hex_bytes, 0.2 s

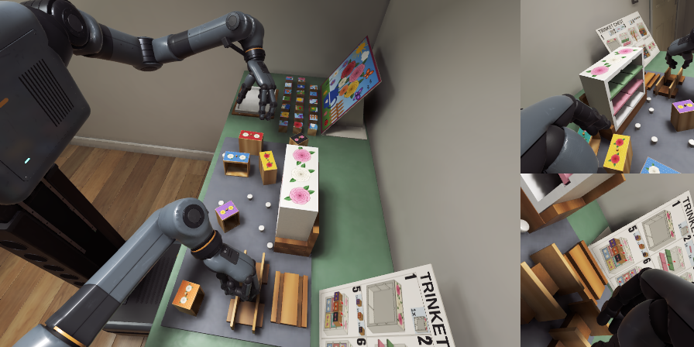R -44 611 160, -6 91 -42, 99 0 -14, 19, tips 17 29 124, 25 65 125, 6 65 125, -13 40 67. L -16 479 663, -29 91 -30, -72 0 69, 96, tips 17 11 122, 28 -100 125, 6 -106 125, -13 -40 67. Base. Camera 719, 1 77 64, 100 -2 0

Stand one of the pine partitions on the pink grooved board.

85E8028C6800800800CCE800800800800800800800800800800800800800800800800800800000800800800800800800800800800800800800800800800
